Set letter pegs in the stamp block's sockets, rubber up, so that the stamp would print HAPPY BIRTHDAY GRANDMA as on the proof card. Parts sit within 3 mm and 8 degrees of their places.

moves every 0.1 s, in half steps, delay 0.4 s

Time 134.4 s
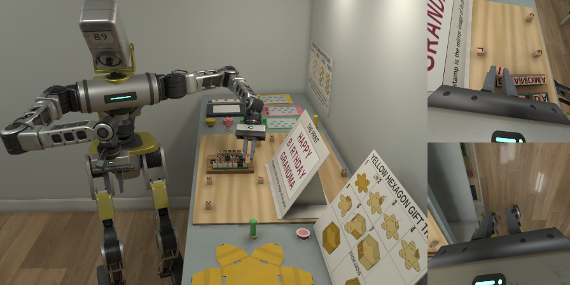C525 R417674532500600500401500483028e346629540 L523681589481571432404500526015e515631695

L500528500
L502518500
hold
L500502502
hold
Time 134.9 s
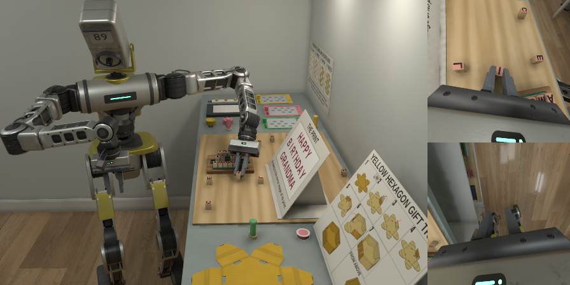C525 R417674532500600500401500483028e345629540 L517691580476570433406500533015e522629685

hold
hold
L500500500500500500513
hold
hold
hold
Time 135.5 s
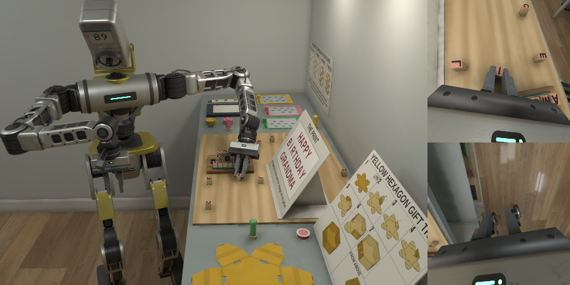C525 R417674532500600500401500483028e345629540 L517692581477571433406500533015e522629685

L500490500500500500506
L500474500
L506448499e491508516
L520422498500498500500e490510519
L541408500498494500500e491508514
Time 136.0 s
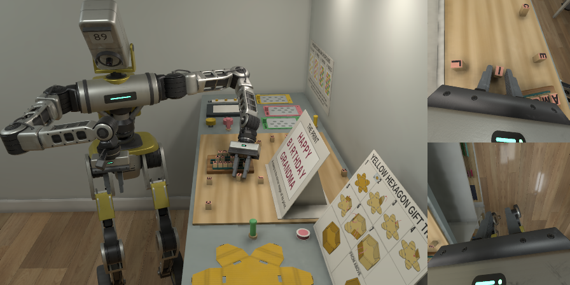C525 R417674532500600500401500483028e345629540 L517692581476571433406500533034e522629685

L561408497498492500500e498504502
L573410497498490500500
L577410496498490500500
L577412498496490501500
L577414498496488501500
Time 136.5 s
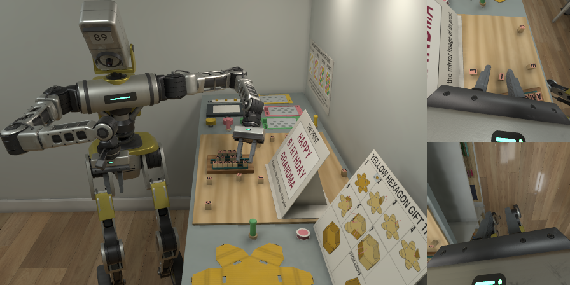C525 R417674532500600500401500483028e346630540 L526672581479570432404500529034e520631688

L581416497498488500500
L584418499498488500500
L585426498496488501500
L587438498496486499500
L591450497496486499500
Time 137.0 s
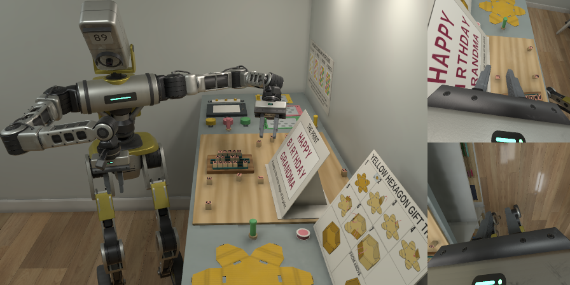C525 R417674532500600500401500483028e346630540 L547648580486568428402500520034e524628682

L595462496496486499500
L600476497496484499500
L602490497496484499500
L604506499494482499500
L605522502494480499500e504478442
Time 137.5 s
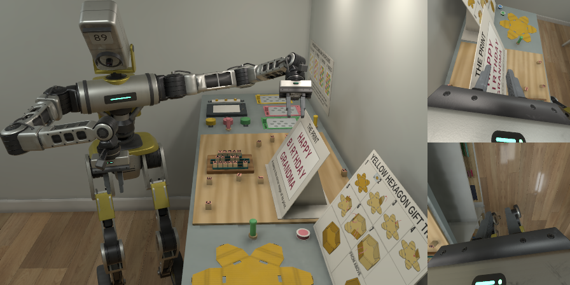C525 R417674532500600500401500483028e346630540 L571632580494565424400500508034e529624669

L600542510494478499500
L589558514493476497500
L570580520493474497500
L546592525495476497500
L526598527498480498500
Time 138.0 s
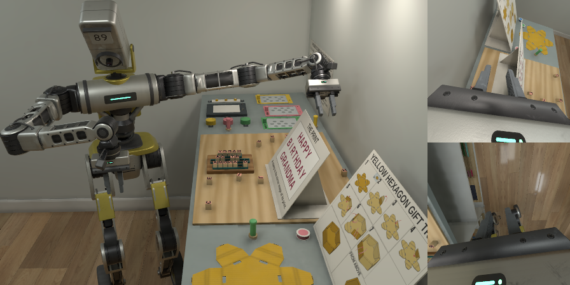C525 R417674532500600500401500483028e346630540 L598634580506561421400499492034e531618653

L514600519498482498500
L510600510500480498500
L509600502500476500500
L511594494500472500500
L520584488500468500500
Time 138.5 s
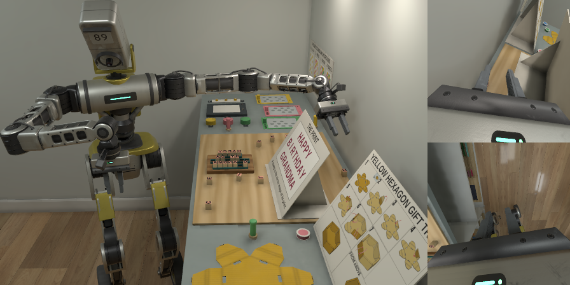C525 R417674532500600500401500483028e345630540 L609658585523557421404500472034e531625658

L524564487500472500500
L523538491500480500500
L516520497500490500500
L508510498502496500500
L502506500
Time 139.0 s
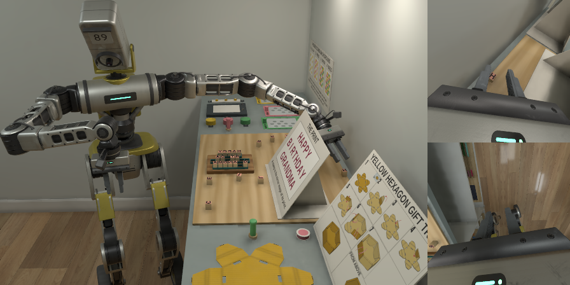C525 R417674532500600500401500483028e345630540 L614682584542557429414500449034e531630658

L500502498500500500500
hold
hold
hold
hold
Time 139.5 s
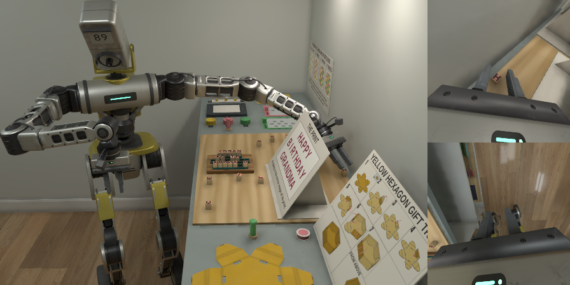C525 R417674532500600500401500483028e346630540 L616685583545557432417500444034e531632655

L500514500
L498528500
L500534500
L500528502
L500518500
L500506500500500500478
hold
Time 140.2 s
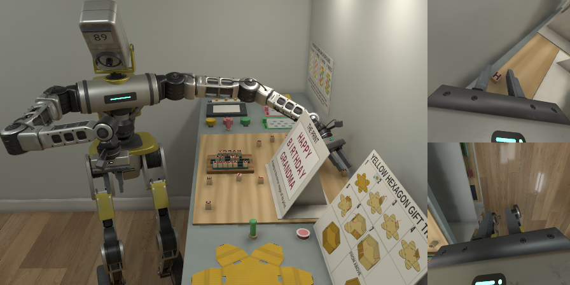C525 R417674532500600500401500483028e346630540 L616689583545557432417500445034e531634653

L500500500
hold
L500498500
L500486500500500500495
L497472505
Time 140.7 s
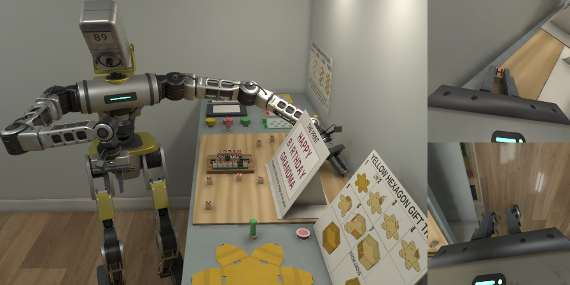C525 R417674532500600500401500483028e346630540 L616692583545557432417500445015e531635652

L482460520500504500500
L461456537500510500500
L441464557500516500500
L425474569500520500500
L417482573500522500500e465470604
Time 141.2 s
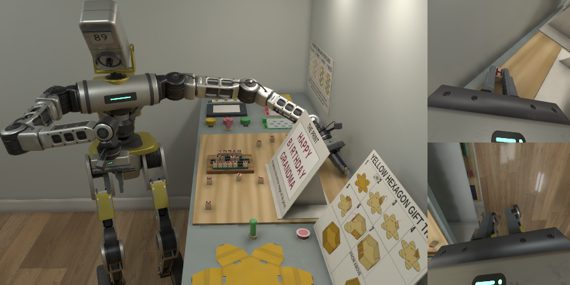C525 R417674532500600500401500483028e346630540 L614687585545558431416500446015e531631657

L415484571500524500500e459482595
L412484570498524502500
L410484566500524502500
L404484557500526502500
L400484548500526500500
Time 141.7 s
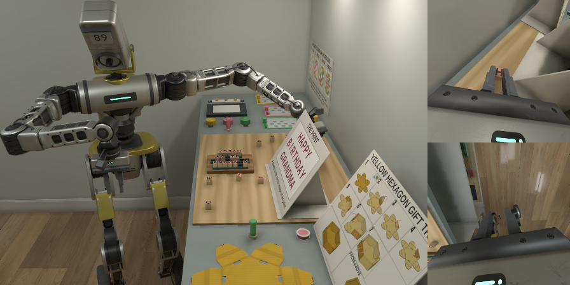C525 R417674532500600500401500483028e346630540 L595680603533557425408501461015e523622684

L396484532500524500500
L397482516500522502500
L401484494500522502500
L403488477500524500500
L410494453500524500500
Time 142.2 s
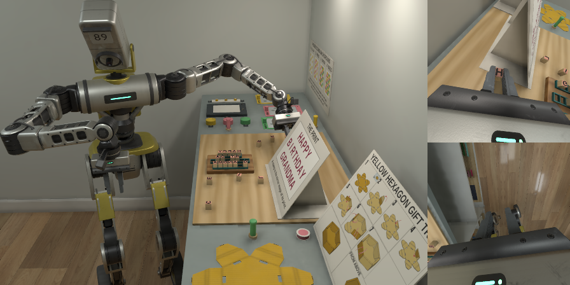C525 R417674532500600500401500483028e346629540 L569675617516557420402501481015e508618703

L418498431500524500500
L430504412500524500500
L443512402500524502500
L456516399500524500500
L464516397498522500500
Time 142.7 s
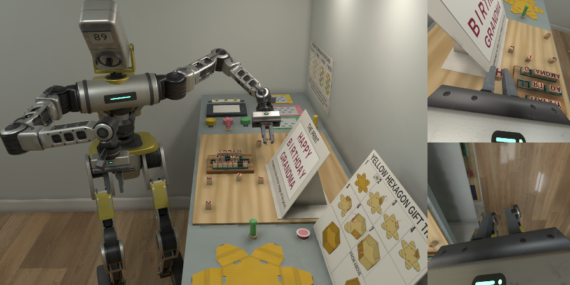C525 R417674532500600500401500483028e346629540 L543673608499558418400501502015e504614706

L466516395498520500500
L463516393500518500500
L461516392500518500500
L460516390500518500500
L460514388500516500500
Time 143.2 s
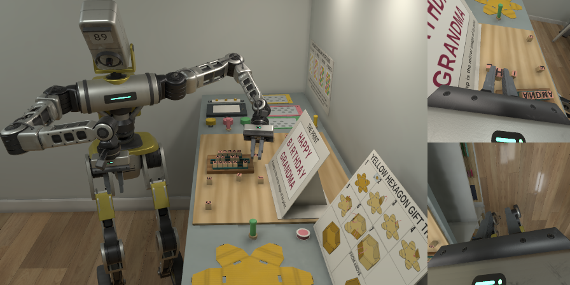C525 R417674532500600500401500483028e346629540 L531677580480557420403500524015e521618687

L461516392500516498500
L464526405500514498500
L472538424500510500500
L485544458498506500500
L495542487
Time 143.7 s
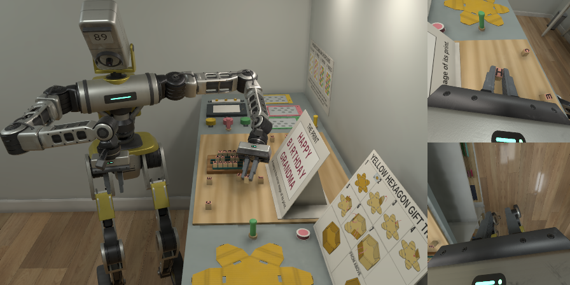C525 R417674532500600500401500483028e346629540 L520681550467558425408500540015e531630660

L502530500
L500518502
L500508502
hold
hold
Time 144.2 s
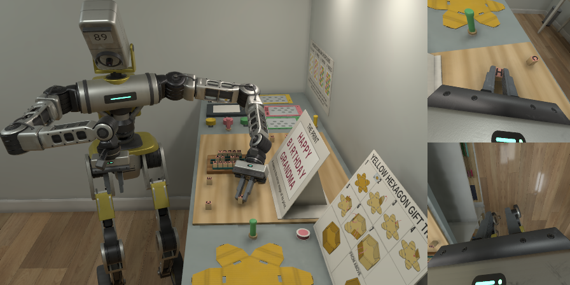C525 R417674532500600500401500483028e346629540 L516691540464557426410500545015e531637648

hold
hold
L500500500502500500517
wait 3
L500490500e502490500
L500474500e503484504
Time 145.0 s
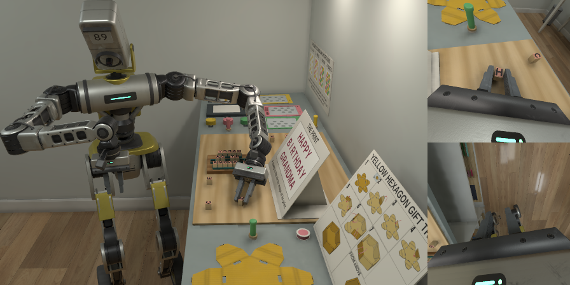C525 R417674532500600500401500483028e346629540 L516692540464558427410500544032e531638648

L499456504e503480514
L496444511500498502497e503474524
L491446537503496504500
L481464574508492507500
L477476605510488510500
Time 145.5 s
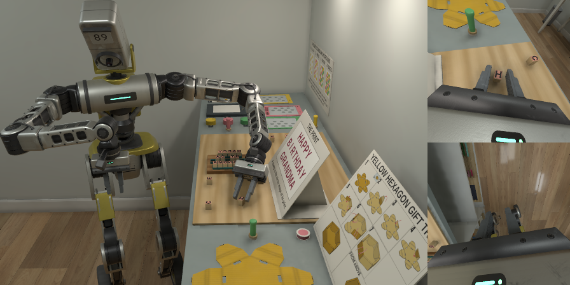C525 R417674532500600500401500483028e346630540 L516687540464558427410500544032e531635649

L481478625511486512500
L492480635511486514500
L505480638512486516500
L526480633510484518500e434462614
L549478627508484519500e429482601
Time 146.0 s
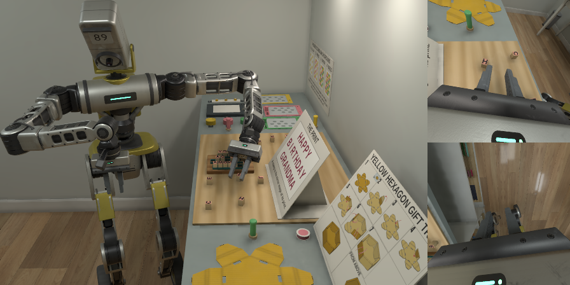C525 R417674532500600500401500483028e346630540 L512677562467560427407491536029e528625671

L571480614506484519500
L592480599506484521500
L610478583505484522500
L622478566502484520500
L629480550500484520500
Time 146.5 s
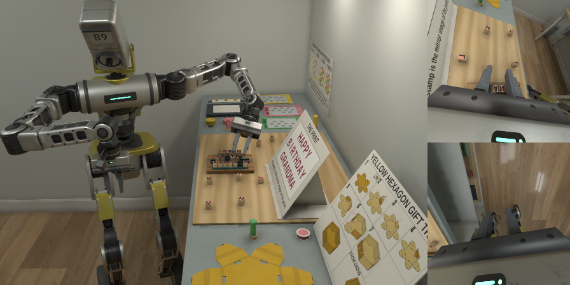C525 R417674532500600500401500483028e346630540 L521671596468561427405474519029e511617699

L630480536500484520500
L613482523499484516500
L580488512498488511500
L546494505497494507500
L520502500
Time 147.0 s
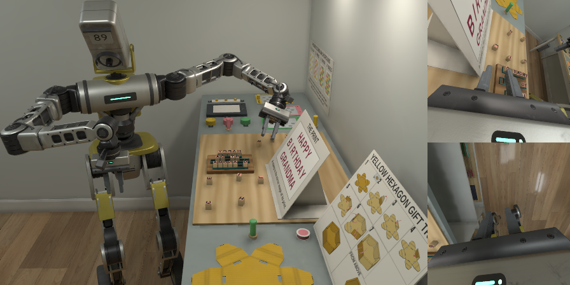C525 R417674532500600500401500483028e345630540 L553665613468556424411455505029e514619697

L506504499500498500500
hold
hold
hold
hold
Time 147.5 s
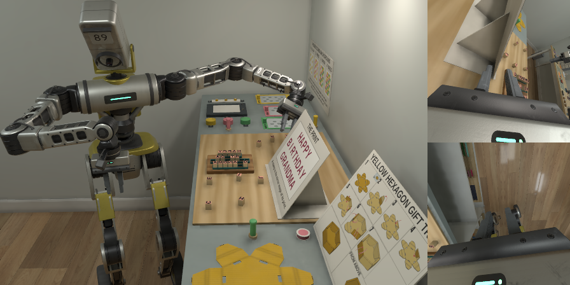C525 R417674532500600500401500483028e345630540 L565664615469553421413450500029e519620690

hold
L495510487
L488520472
L484528461
L483528459
L486526462
L490520471
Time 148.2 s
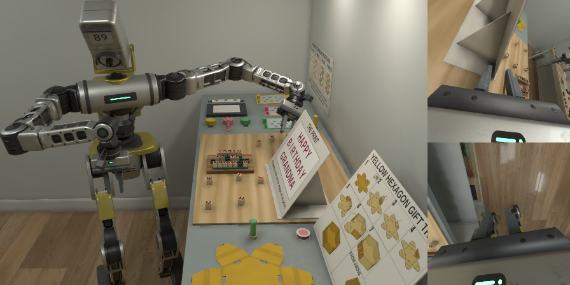C525 R417674532500600500401500483028e346630540 L564666612469553421413450500029e519621690

L495510485
hold
hold
L500500500500500500471
hold
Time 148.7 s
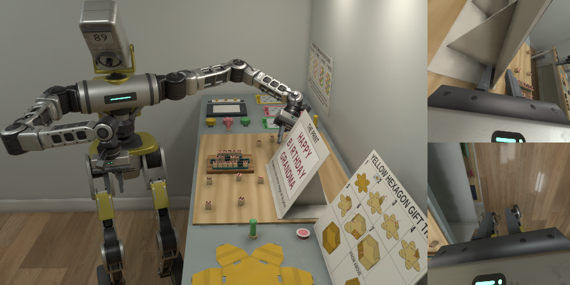C525 R417674532500600500401500483028e346630540 L561672604469553421413450500029e521622687

hold
hold
L500500502
L502500510e495504507
L506500521500498500500e494508511
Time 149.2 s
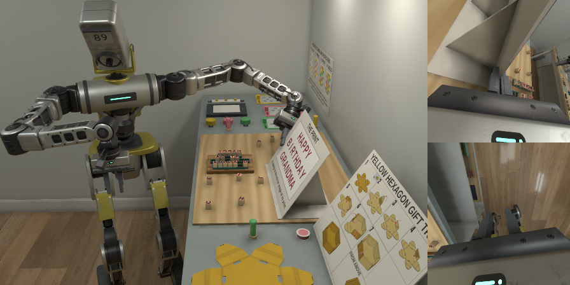C525 R417674532500600500401500483028e346630540 L560672604469553421413450500002e521622687

L513500540e491500514
L516500558500498500500e488498519
L521500569500496500500
L522500575
L522500577500496500500
L522500575500496500500
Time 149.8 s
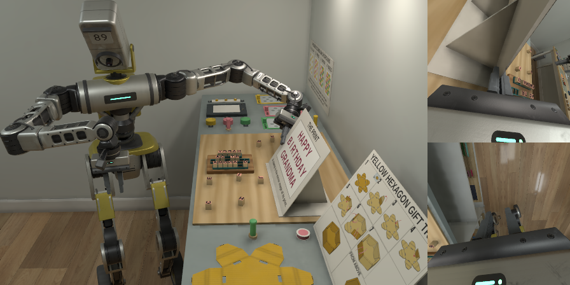C525 R417675532500600500401500483028e346630540 L562672610470553421413450499002e519622690

L521500571500496500500
L518500564500496500500
L514500546
L508500527500498500528
L504500511
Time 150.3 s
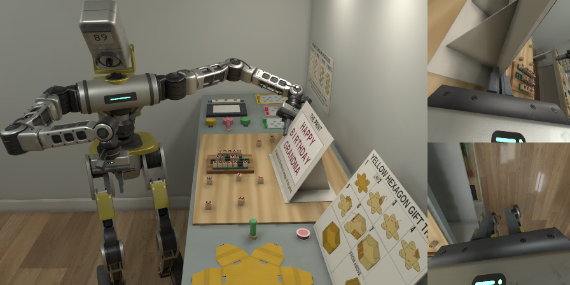C525 R417674532500600500401500483028e346630540 L568672630472554420414450496002e517622694

hold
hold
L500498500
L504492509
L507486523
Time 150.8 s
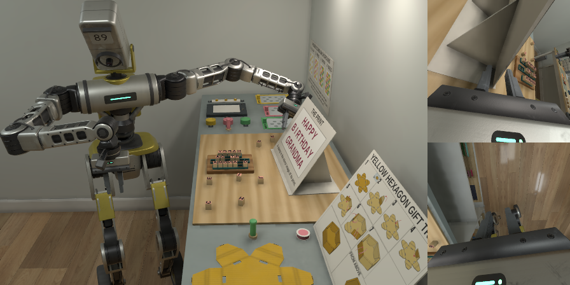C525 R417674532500600500401500483028e346630540 L570672639474554420414450495030e517622694

L512476538
L516468548
L513472540
L508480529
L505490515
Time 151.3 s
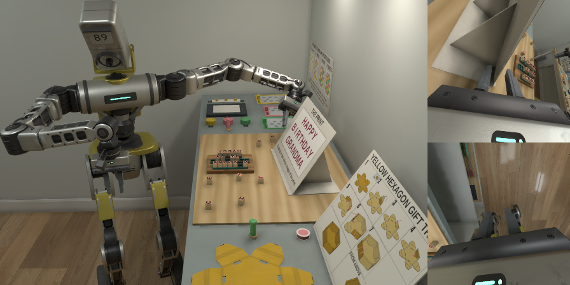C525 R417674532500600500401500483028e346630540 L572669644474554420414450495030e517622694

hold
hold
hold
L499502504
L497504513
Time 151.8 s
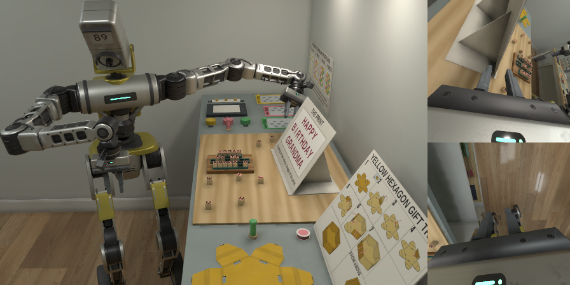C525 R417674532500600500401500483028e346630540 L574664651474554420414450495030e518622692

L491506524
L487510533
L485512538
L486512540
L484512538
L482512539
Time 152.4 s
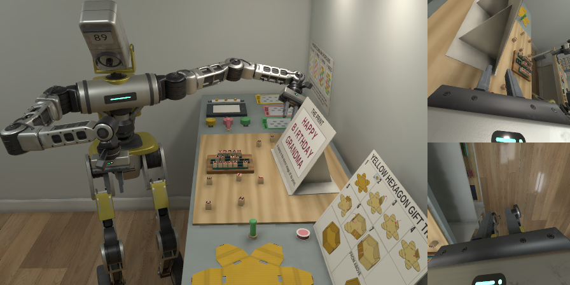C525 R417674532500600500401500483028e346630540 L572666655474553420414450495030e516622694

L481512537
L479512535
L474512534502506500500
L472512530506516499500
L468512523516536497500
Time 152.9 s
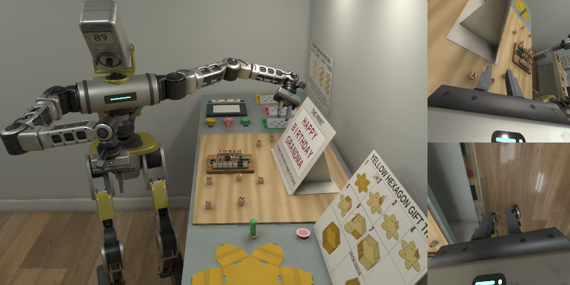C525 R417674532500600500401500483028e346630540 L568669666474553420414450495030e513623698

L464512516523558493500
L462512502528574488500
L461512490529582482500
L463512481525586474500e499464496
L470512474520588469500
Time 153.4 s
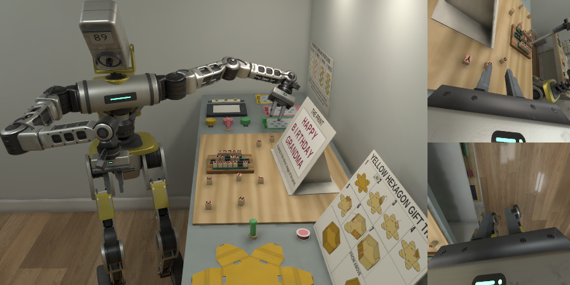C525 R417674532500600500401500483028e346630540 L560672673457562435413452512030e515621696

L475510470513588465500
L477512466507588464500
L477512466498590464500
L478512464492592463500e475490526
L480512463484592464500
